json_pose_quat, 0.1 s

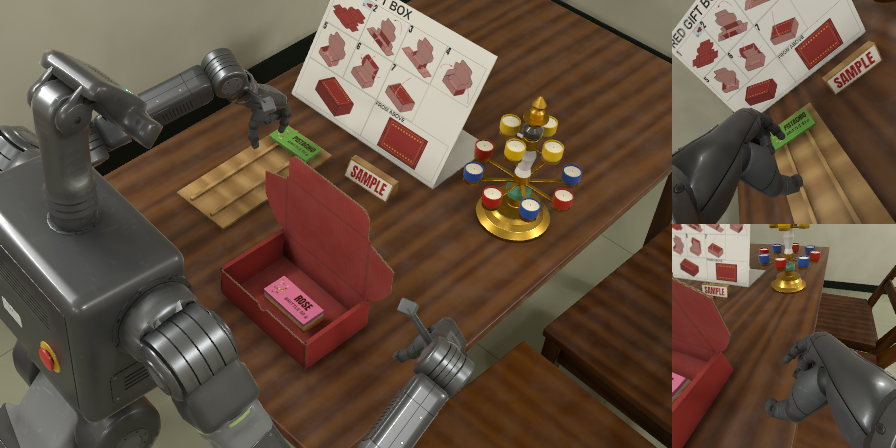R 464 -234 72, -7 59 -81, 100 5 -4, 38, tips 16 10 124, 15 84 125, 7 44 74, -10 41 66, -22 39 60. L 603 325 90, -3 -1 -100, -100 -6 3, 38, tips 15 -10 124, 15 -83 125, 6 -44 74, -10 -41 66, -21 -39 60. Base. Camera -399 -896 1468, 49 49 -72, 74 -67 5
{"right": {"position": [0.464, -0.234, 0.072], "rotation": [0.239, -0.659, -0.685, -0.198], "gripper": 0.038, "thumb": [0.016, 0.010, 0.124], "index": [0.015, 0.084, 0.125], "middle": [0.007, 0.044, 0.074], "ring": [-0.010, 0.041, 0.066], "little": [-0.022, 0.039, 0.060]}, "left": {"position": [0.603, 0.325, 0.090], "rotation": [0.015, 0.729, -0.684, -0.010], "gripper": 0.038, "thumb": [0.015, -0.010, 0.124], "index": [0.015, -0.083, 0.125], "middle": [0.006, -0.044, 0.074], "ring": [-0.010, -0.041, 0.066], "little": [-0.021, -0.039, 0.060]}, "base": [0.000, 0.000, 0.000]}

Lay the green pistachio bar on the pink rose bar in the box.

{"right": {"rotation": [0.240, -0.659, -0.685, -0.199], "gripper": 0.039, "middle": [0.007, 0.044, 0.075]}, "left": {"position": [0.668, 0.330, 0.076], "rotation": [0.001, 0.733, -0.680, -0.002], "thumb": [0.016, -0.010, 0.124]}}
